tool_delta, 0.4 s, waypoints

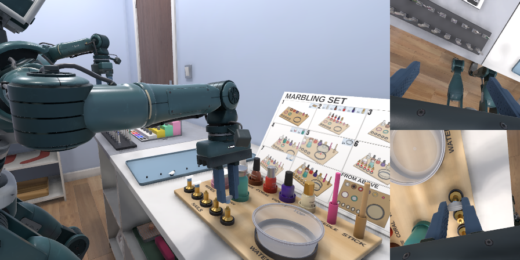R 66 255 464, 7 99 -13, -86 0 -51, 23. L -410 72 1094, 0 100 0, 67 0 -74, 110. Base. Camera 335, 0 23 97, 100 1 0

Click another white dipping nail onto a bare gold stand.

R498500511501501500477 B500500500
